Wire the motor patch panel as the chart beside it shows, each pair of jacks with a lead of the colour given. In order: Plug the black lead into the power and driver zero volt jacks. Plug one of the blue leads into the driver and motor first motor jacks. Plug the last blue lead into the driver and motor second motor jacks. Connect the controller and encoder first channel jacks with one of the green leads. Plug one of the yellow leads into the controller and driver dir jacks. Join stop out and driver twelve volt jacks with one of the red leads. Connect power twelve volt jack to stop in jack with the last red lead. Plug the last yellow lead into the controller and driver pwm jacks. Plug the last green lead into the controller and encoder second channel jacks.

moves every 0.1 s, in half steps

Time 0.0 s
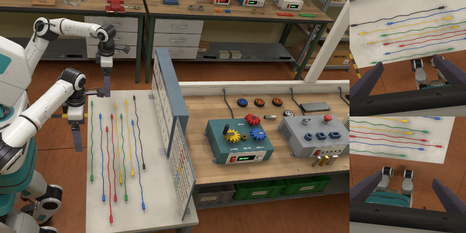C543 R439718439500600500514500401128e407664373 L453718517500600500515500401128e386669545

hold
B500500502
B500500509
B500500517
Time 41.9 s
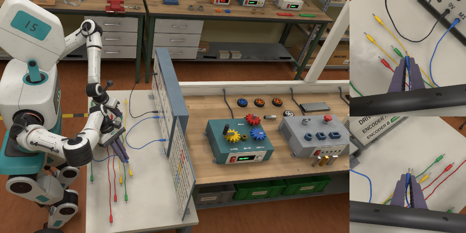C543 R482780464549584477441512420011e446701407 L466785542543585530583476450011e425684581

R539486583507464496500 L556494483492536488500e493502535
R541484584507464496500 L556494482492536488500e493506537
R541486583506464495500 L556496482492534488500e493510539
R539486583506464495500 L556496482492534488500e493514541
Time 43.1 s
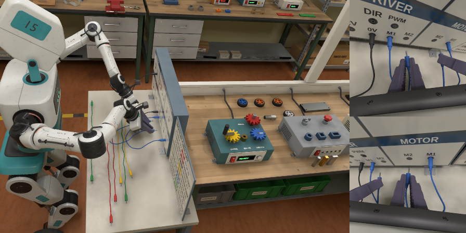C543 R510778511553580528514525404011e455707421 L504784533563572473519451415011e423699605

R525522506504488498500 L536504505496510495500
R512512501 L516502501498506496500
R504504498 L504500500
hold
hold
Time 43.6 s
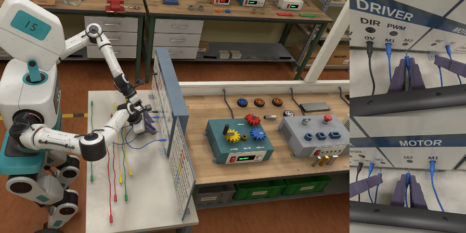C543 R512780511553579531517526405011e455709420 L508784533564571470515450415011e423703607

R514500502 L515500504
R528500506 L529500506
R529500506 L529500506
R522500505 L522500505e505510497
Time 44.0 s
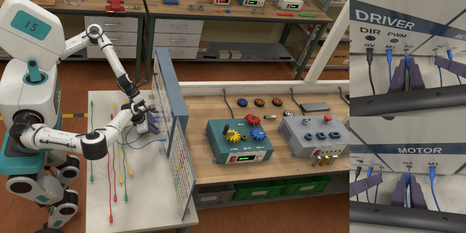C543 R517780512552579531517526405011e456710422 L513784534564571470515450415011e425703605

R520498504 L518498505e504514503
R521500501499500498500 L520498508501498497500e505516502
R527498500 L526498512e504512500
R529498499500502496500 L528500515503496496500
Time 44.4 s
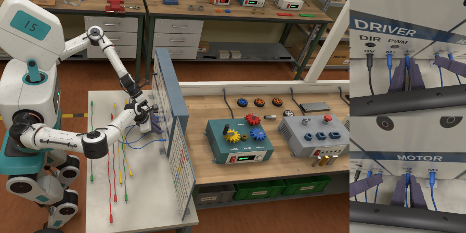C543 R520780513552580531518526405011e457711424 L515784535563571469515450415011e426706605

R530498497 L527500518
R534498497501504493500 L530500521503494496500
R527498496 L526500521
R525498497 L522500518
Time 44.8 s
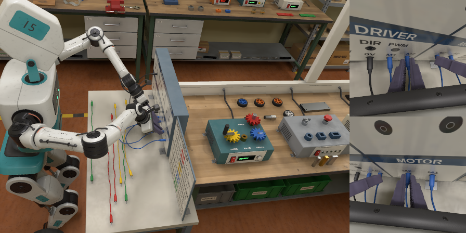C543 R521780513552579532518526405011e457711425 L517784535563571469515450415011e426706605

R514498497500502496500 L512500512501496497500
R505500497499502498500e497490499 L504498503499498498500
R504500498 L503498501
hold
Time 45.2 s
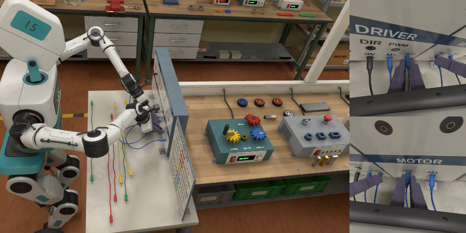C543 R521780513552579531518526405011e457710425 L517784535563571469515450415011e426706605

L504498503
hold
R500500500500500500500
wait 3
R500500500500500500511 L502498504502500499511
hold
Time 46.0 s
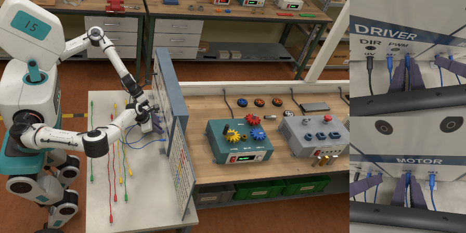C543 R521780513552579531517526405011e457710425 L517784535563571470515450415011e426706605

hold
hold
hold
hold
